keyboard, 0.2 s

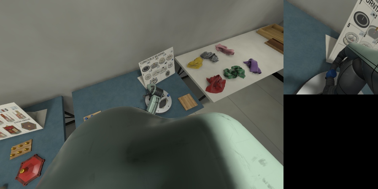R 76 833 451, 0 100 0, -15 0 99, 6, tips 22 38 128, 24 72 130, 8 54 76, -14 52 67. Base. Camera 1678, 0 89 46, 100 0 0

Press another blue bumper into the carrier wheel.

> d1 f3 w1 i1 x6
